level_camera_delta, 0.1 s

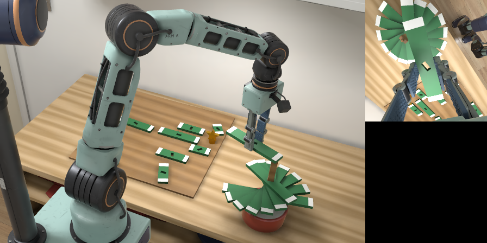R 230 803 964, 0 100 1, -70 1 -71, 33. Base. Camera 1105, 2 61 79, 100 -4 0

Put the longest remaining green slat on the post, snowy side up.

R530490473499484499490 B500500500
